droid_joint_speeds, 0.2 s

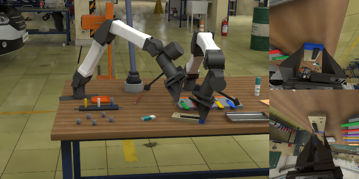R joints 47 32 78 29 96 -18, 446 71 85, 51 40 -76, -81 52 -27, 11. L joints 12 50 54 80 69 -113, 516 176 21, -16 -34 -93, 83 -56 6, 59. Camera 1838 -480 574, -93 24 -29, 25 97 1

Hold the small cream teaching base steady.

[-0.11, -0.05, 0.22, -0.41, -0.16, 0.57, 0.99, 0.00, 0.00, 0.00, 0.00, 0.00, 0.00, 0.34]
